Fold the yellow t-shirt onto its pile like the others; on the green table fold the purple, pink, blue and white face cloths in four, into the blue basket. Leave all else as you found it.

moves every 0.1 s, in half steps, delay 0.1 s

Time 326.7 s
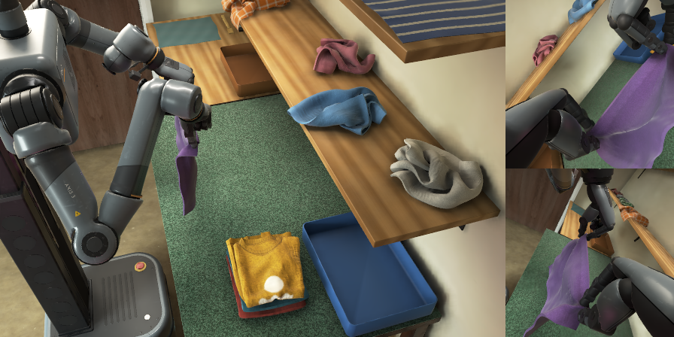C543 R460692487500600500516500599001t517527623i523545623m506545564r486543557e412696409 L446692532499599514400500493000t515466624i524452624m506455563r486457556e391686598

hold
R500506500 L502506501500498500500
R502512501 L504512502
R506518500 L506520502498498499500
R508524501 L507524503496496500500
R511530505 L509530504496496500500
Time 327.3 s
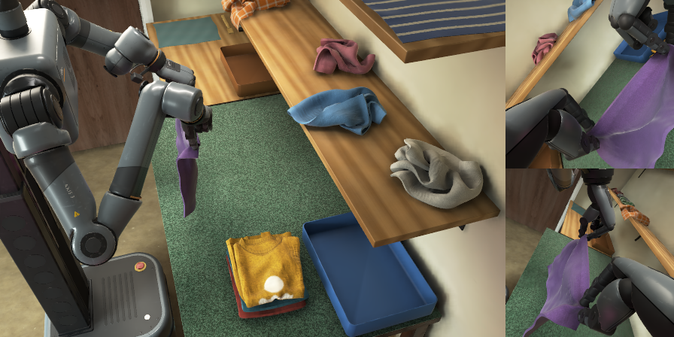C543 R460694487500600500515500599001t517527623i523545623m506545564r486543557e411697409 L447694532499599513400500492000t515466624i524452624m506455563r486457556e390687598

R513536505 L513534505496496498500
R517540505 L516540509494494500500
R519542506 L520542508494494500500
R523542507 L522542509496496498500
R527540509 L524540510498498499500
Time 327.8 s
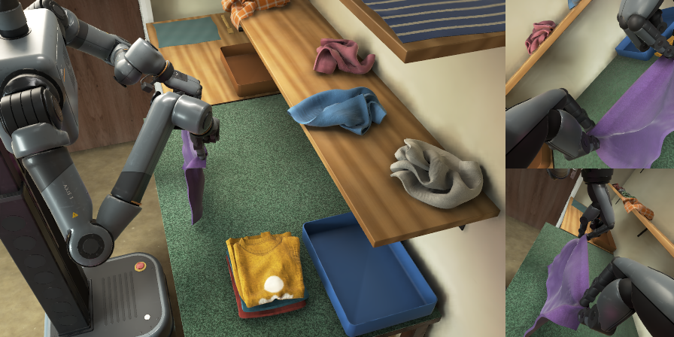C543 R464704488500600500516500599001t517527623i523545623m506545564r486543557e409698409 L451704534499600508401500487000t515466624i524452624m506455563r486457556e384689600

R531536508 L529538509498498499500
R530536510 L532538511
R532534511 L534536512
R535532510e511506520 L534532512
R537530511 L535530510
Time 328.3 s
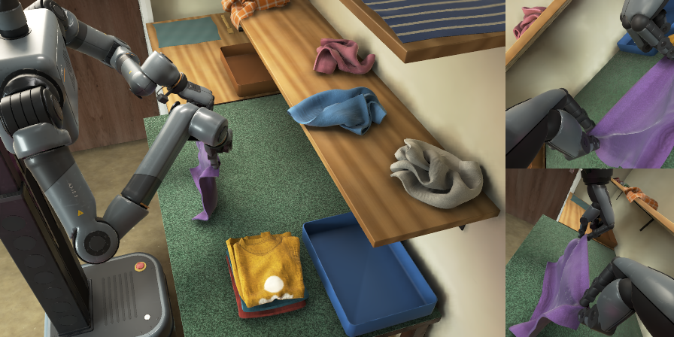C543 R473715490499600500515500599001t517527623i523545623m506545564r486543557e411698411 L459715537499600507401500486000t515466624i524452624m506455563r486457556e382690600

R536530512 L535530510e508494501
R537530511 L537530511
R537530511 L537530511
R537530511 L535530510
R537530511 L535532510
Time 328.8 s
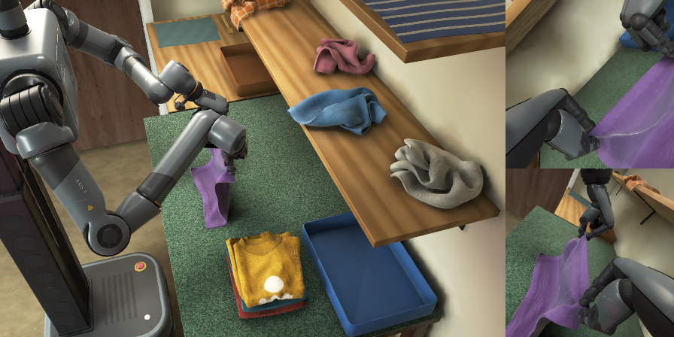C543 R483724493499600500515500599001t517527623i523545623m506545564r486543557e416699417 L469724540499600507401500486000t515466624i524452624m506455563r486457556e385689599

R535530510 L537532511
R535532510 L537532511
R537530511 L535530510
R537530511 L535530510
R535530510 L537530511
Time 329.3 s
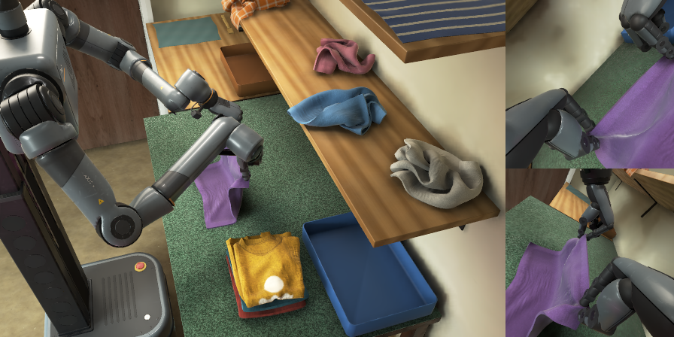C543 R493733496499600500515500599001t517527623i523545623m506545564r486543557e421698422 L479733543499600507401500486000t515466624i524452624m506455563r486457556e388690596

R534530512 L535530510
R532528511 L533528509
R531524508 L529524508
R527520509 L525520508
R521516506 L521518506e512494496
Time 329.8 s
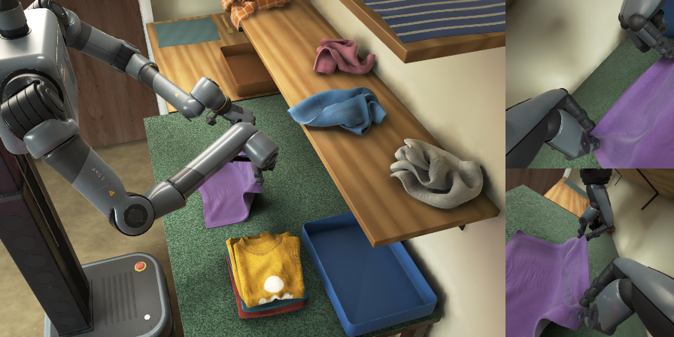C543 R502741499499600500515500599001t517527623i523545623m506545564r486543557e427696428 L489741546499600507401500486000t515466624i524452624m506455563r486457556e392690592

R516510504 L516512504
R510508502 L511508505
R506504502
hold
hold
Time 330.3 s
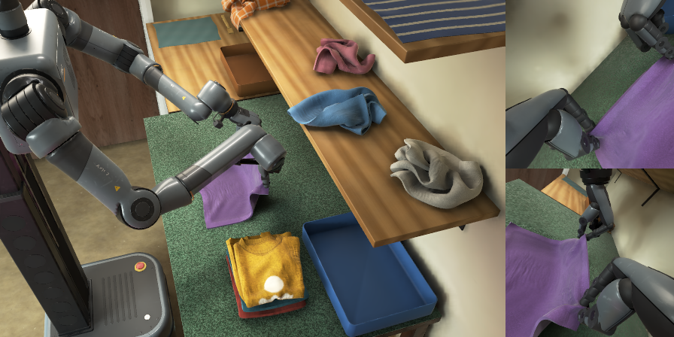C543 R506744500500600500515500599001t517527623i523545623m506545564r486543557e430695432 L493744547499600507401500486000t515466624i524452624m506455563r486457556e394689591

L500500500
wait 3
R494498498 L494498500
R491496496 L490496498
R484492496 L484492496498498499500
R479492494502498501500 L479490494498496499500
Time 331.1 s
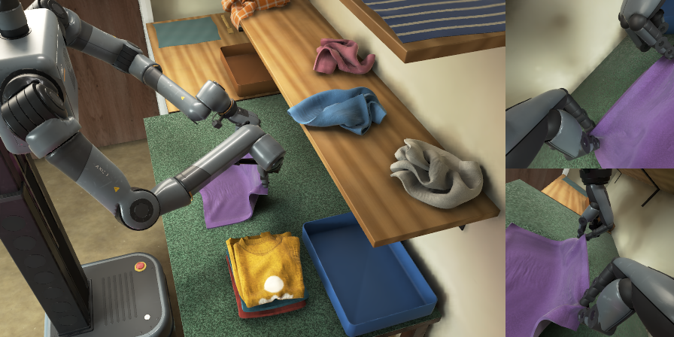C543 R505744500500600500515500599001t517527623i523545623m506545564r486543557e429696431 L492744547499600507401500486000t515466624i524452624m506455563r486457556e394689592

R473492491 L474492494498494499500
R469492492500498500500 L468492493498492499500
R465494490501498498500 L464494492498492499500
R463496491503496499500 L463496491499494497500t503484495
R463498489 L463498491499492497500
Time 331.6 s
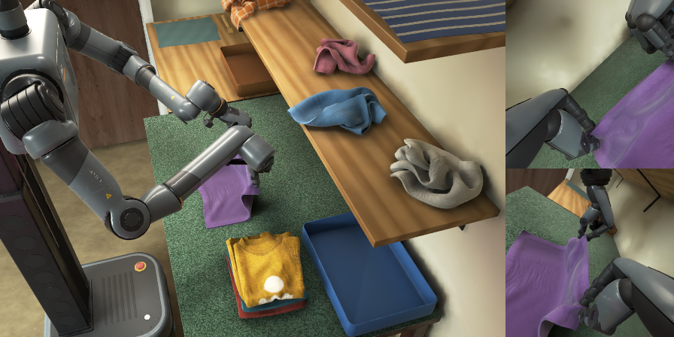C543 R498742498501600501514499599001t517527623i523545623m506545564r486543557e424698425 L484742545500600505402501480000t515466624i524452624m506455563r486457556e389692593

R463500489502498501500 L463500491498492499500
R463506489502498501500 L464506492498492499500
R465512490 L464512492498494499500
R469516492500496500500 L467516491498494499500e480508502
R471520492 L469520492500494500500
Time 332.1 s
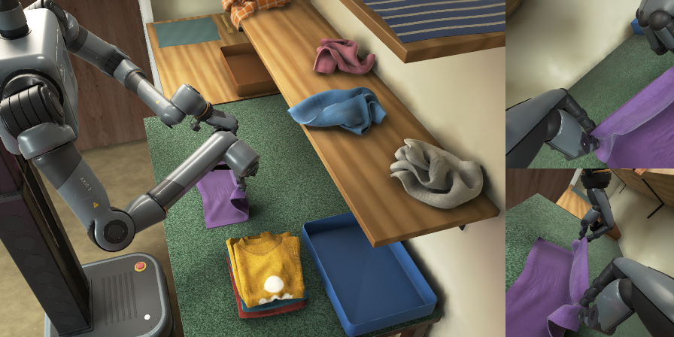C543 R488743495501600502512497599001t517527623i523545623m506545564r486543557e416701420 L474743542501600503404502473000t515466624i524453624m506455563r486457556e381695594

R471524492502498501500 L471524492500494500500
R471526492502498501500 L473524493499494497500
R471524492 L472524495499494497500
R471524492500498500500 L470524494500494500500
R471524492e472508495 L471524492500494500500
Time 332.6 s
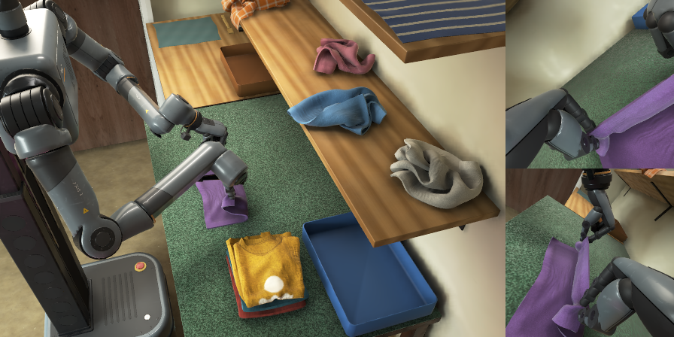C543 R480749493501600503509497600001t517527623i523545623m506545564r486543557e408702416 L466749540503600503405504468000t515466624i524453624m506455563r486457556e375698593

R473522493 L471524492499494497500
R471522492500498500500 L471522492499494497500
R471524491 L471524492
R473524491 L473524493500496500500e485504500
R474522494 L474522494498494499500
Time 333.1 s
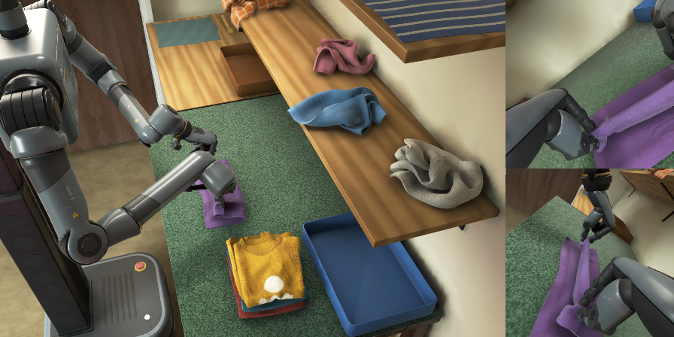C543 R472755491501600503508497600001t517527623i523545623m506545564r486543557e401704414 L458755538504600503407504463000t515466624i524453624m506455563r486457556e369701592

R478520495500498500500 L478520495
R483516495 L482516497501498498500
R488512497 L486512497501498498500
R492510499 L493508497500498500500
R496506498 L496506498
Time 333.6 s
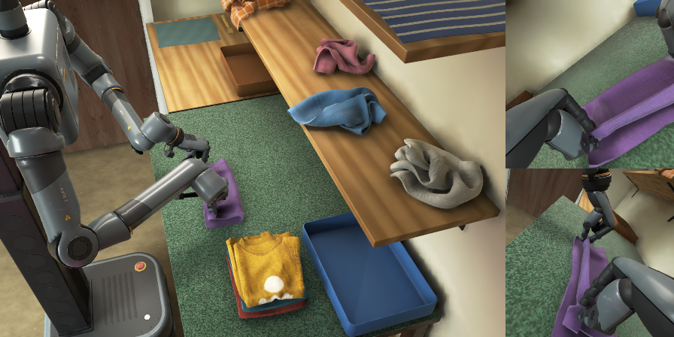C543 R466760489501600503507497600001t517527623i523545623m506545564r486543557e396704413 L452760537505600502409506460000t515466624i524453624m506455563r486457556e366702591

L498502499
hold
hold
hold
R499500497t501510498i500495498m500500501 L496500500t503486496i499511495m500500501r500500501
R500498496t501503499i501508501m500499505r500499504 L492500499t502497498i500496500m500501505r500501505
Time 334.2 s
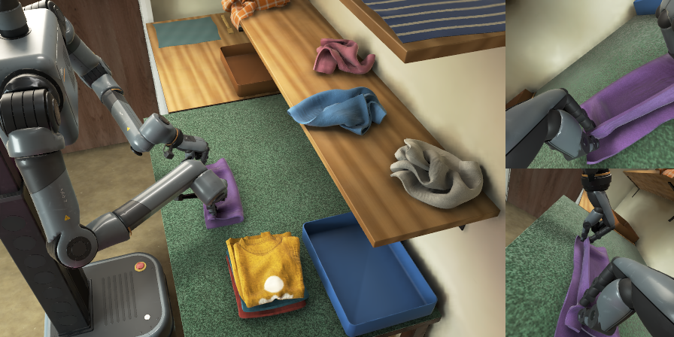C543 R466761489501600503507497600001t517527623i523545623m506545564r486543557e396704413 L452761537505600502409505459000t515466624i524453624m506455563r486457556e365703591

R502498496t500495500i502522503m500498508r500500507 L490502498t502510500i502480502m500502510r500503507
R502500496t500492500i502522501m500500506r500498509 L492502499t502514500i502476502m500500508r500501506
R502498496t500491501i502523501m500501506 L493500497t502515500i502477500m500500506r500500506
R500498496i501512500m500500505 L493500497t501508500i501489499m500500503r500500504
R499494493t500498500 L490500498i500497499
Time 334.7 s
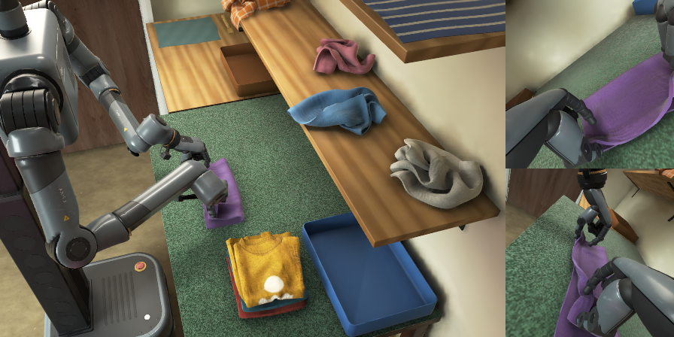C543 R466761488501600503507497600020t517521624i526570625m506544573r487540566e396704412 L449761536505600502409505459021t517479624i526428625m506456573r487459565e364703591

R499490493i500501500 L488500497m500500501
R497488492 L486498497
R497488492 L486498497t500499500
R499488493 L486498497
R498486495 L486498497
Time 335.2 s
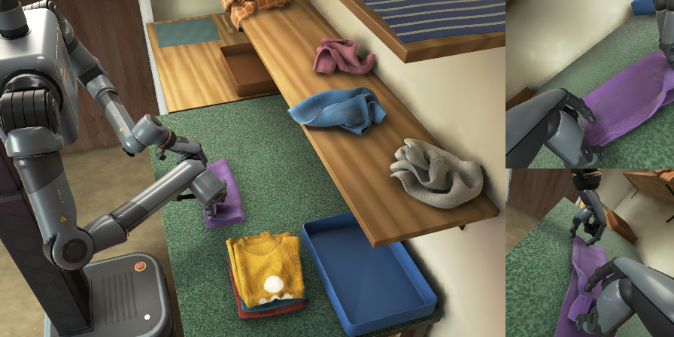C543 R465758486501600503507497600022t517520623i526573625m506543575r487540566e395703410 L446761535505600502409505459022t517481624i526427625m506456575r487460566e362703591

R496484494 L483494495
R495482491 L478490495
R495482491 L477486497e490496509
R495482491 L479486498e492494510
L487492499
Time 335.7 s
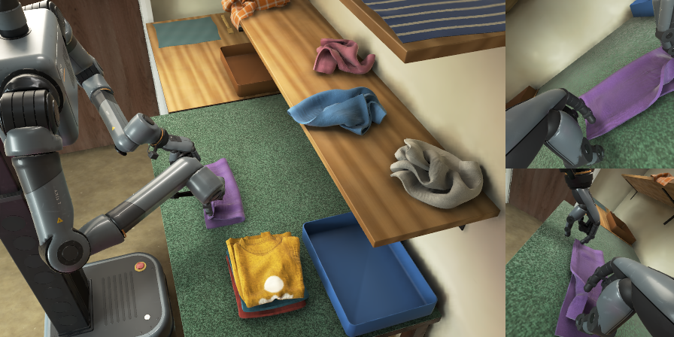C543 R464753484501600503507497600022t517520623i526573625m506543575r487540566e394702408 L441759534505600502409505460022t517480624i526427625m506456575r487460566e359703592

hold
R500500500
hold
Lt499503500i500497500
R502500501 L502498501500502500500
R506500502 L501496503500506500500
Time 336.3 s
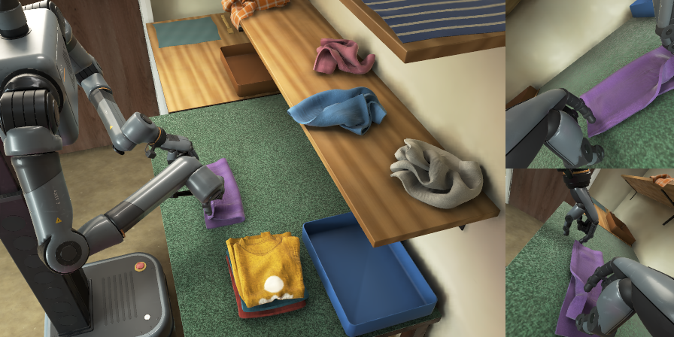C543 R464752483501600503507497600022t517520623i526573625m506543575r487540566e394701407 L440758534505600502409505460024t517481624i526426625m506456575r487460566e358702592

R509500504 L503494503500508500500
R513500505 L503492503500510500500t500501500
R515500506 L502490505500514500500
R517500507 L504490506500516500500
R519500508 L504490506498518499500
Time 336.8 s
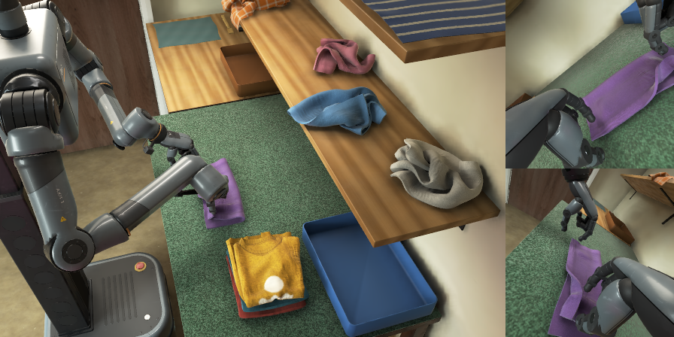C543 R467752485501600503507497600022t517520623i526573625m506543575r487540566e396701408 L440756535505600502405505469026t516483624i526424625m506456575r487460566e358700596

R523500507 L506488507498522499500
R525502508 L505488509500524500500
R524506510 L507486509500524500500
R522512509 L507488509500524500500e509472532
R519516508 L508490507500524500500e511470531
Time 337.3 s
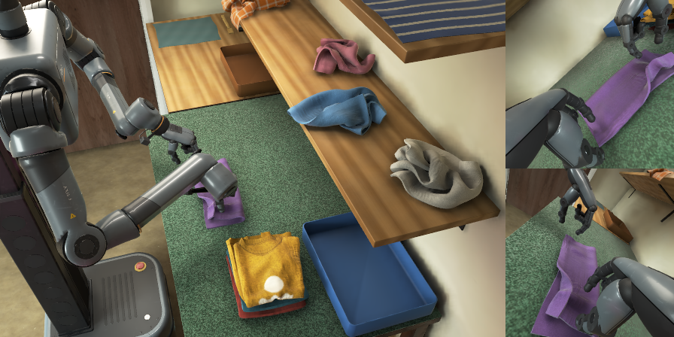C543 R474754487501600503507497600022t517520623i526573625m506543575r487540566e402702411 L442753537505600501401505490026t516483624i526424625m506456575r487460566e358694603

R511522505 L508492507500524500500e509472525
R506524502 L507492505500524500500e508472523
R494524498 L507494505500524500500e511472522
R486520492 L509496506500524500500
R481516488 L509498504500524500500
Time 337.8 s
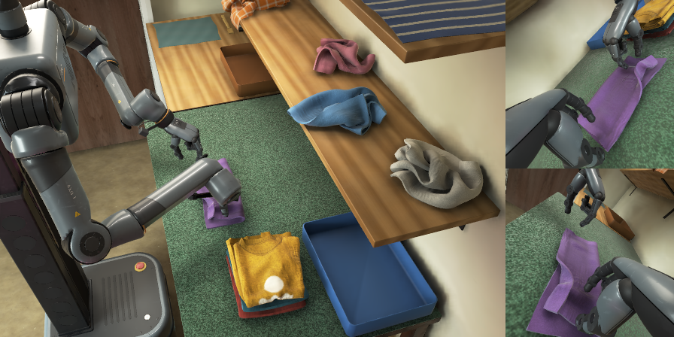C543 R475760487500600503507497600022t517520623i526573625m506543575r487540566e404703414 L444751539505600500401505513026t516483624i526424625m506456575r487460566e361686610

R479510487 L509498504498524499500
R477506486e475502492 L511498505498524499500
R477502486e475502492 L511498505500524500500
R476502486 L511500505500524500500
R476500484 L510502502500524500500
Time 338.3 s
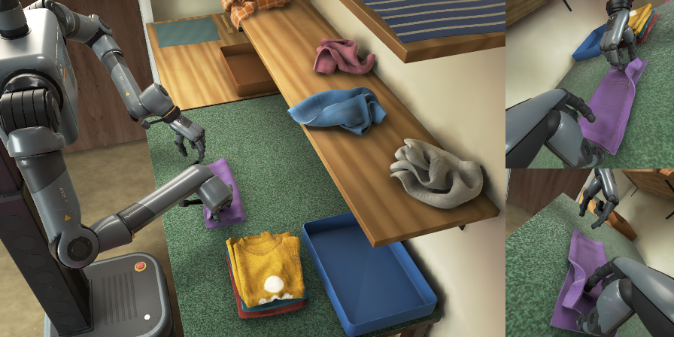C543 R469762484501600503507497600022t517520623i526573625m506543575r487540566e397703411 L447750540505600498407505536026t516483624i526424625m506456575r487460566e365679615

R476500484 L512502503500524500500
R476500484 L512504503500524500500
R476500484 L512504503500524500500
R477500486 L511504505500524500500
R476500484 L511504505500524500500
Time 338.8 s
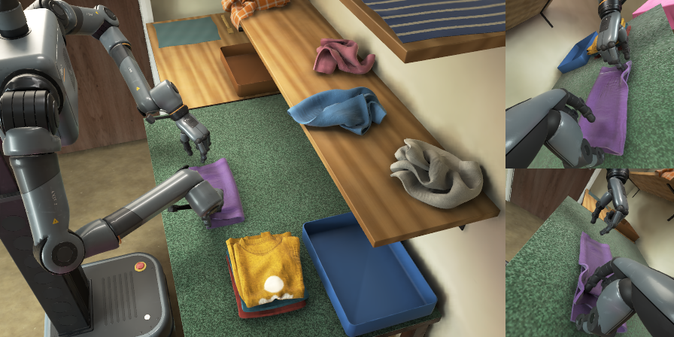C543 R462762479501600503507497600022t517520623i526573625m506543575r487540566e391702407 L451751541505600497418505556026t516483624i526424625m506456575r487460566e372672617

R478498485 L514506503500524500500
R482498482 L514506502500524500500
R485494479 L514506502499524502500
R489488478 L514508503499524502500
R492482482 L514508503500524500500
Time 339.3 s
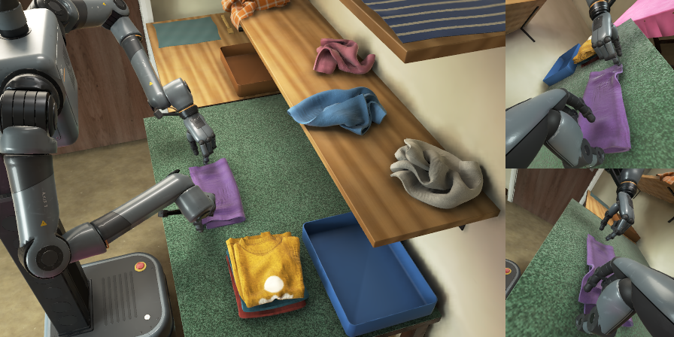C543 R457760474501600503507497600022t517520623i526573625m506543575r487540566e385699403 L454753541503600496433505574026t516483624i526424625m506456575r487460566e382663618

R498480484 L512510503500522500500
R500480485 L512510503500522500500
R499484487 L511510500500520500500
R501484487 L512508503502516501500
R502486490 L509508504502514501500
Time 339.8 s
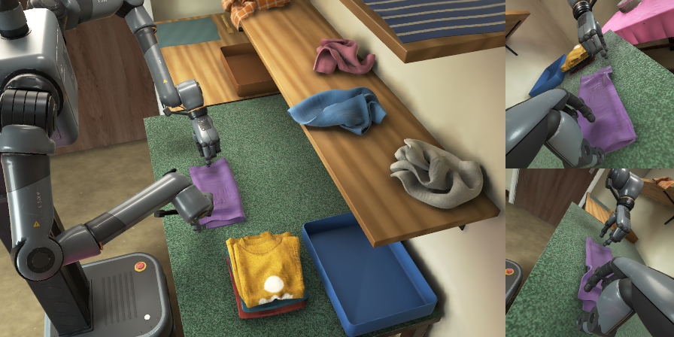C543 R457755470501600503507497600022t517520623i526573625m506543575r487540566e383697399 L458756542503600495449506586026t516483624i526424625m506456575r487460566e397651613

R501490492 L507506503500512500500
R500492494 L506506502500508500500
R502492496 L504504502500506500500
L502502501
hold
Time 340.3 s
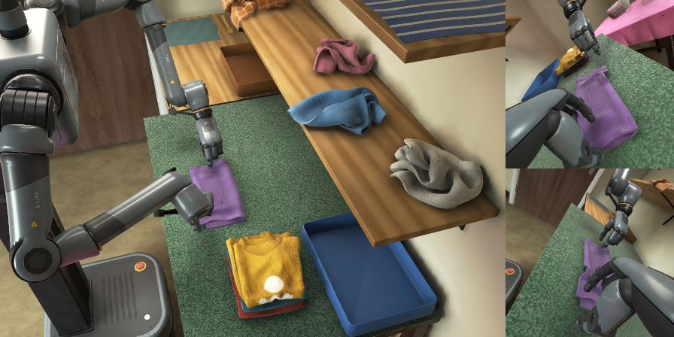C543 R457753468501600503507497600022t517520623i526573625m506543575r487540566e383695398 L460757543503600495457506590026t516483624i526424625m506456575r487460566e408643606

hold
L498500499
hold
L500504500
L500510500
L499514497498500499500
L499516497
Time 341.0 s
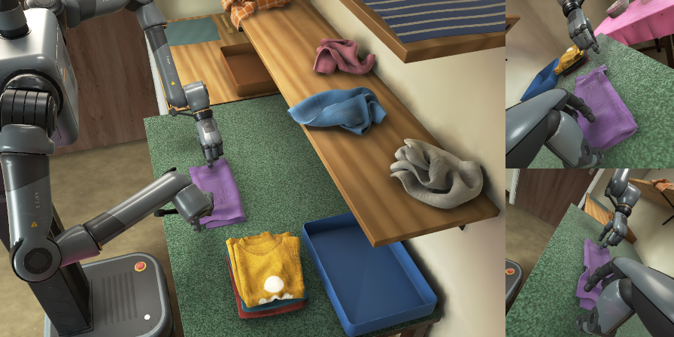C543 R457753468501600503507497600022t517520623i526573625m506543575r487540566e383695398 L460759543503600495457506590026t516483624i526424625m506456575r487460566e408643606

L501516498496500498500
L501514498
L501512498498500499500
L500512500498500499500
hold
